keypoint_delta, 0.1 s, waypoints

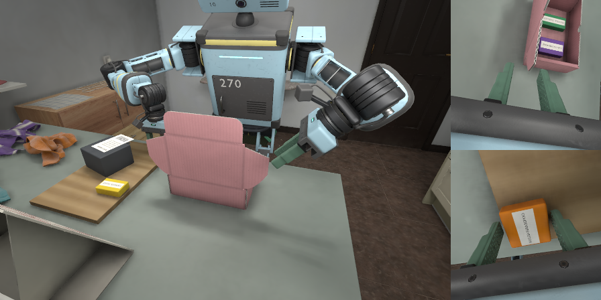R -249 425 768, 0 100 0, -96 0 28, 67. L 119 265 434, -63 74 22, 32 -1 95, 34. Base. Camera 1305, 0 49 87, 100 1 0

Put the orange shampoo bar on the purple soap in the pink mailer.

R500500500496500501504500498 L500500500 B500500500
